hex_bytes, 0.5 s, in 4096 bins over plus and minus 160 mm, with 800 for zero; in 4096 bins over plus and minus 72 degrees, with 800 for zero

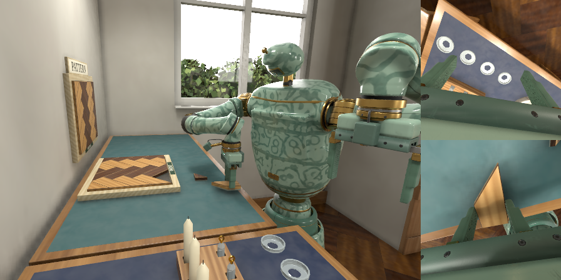R 81 343 803, 1 100 0, -19 0 98, 48. L 288 165 399, 1 100 0, 59 0 -81, 110. Base. Camera 378, 1 23 97, 100 -3 0

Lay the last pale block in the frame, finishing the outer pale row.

A018D25EE802800558A65800800800800800800000800800800
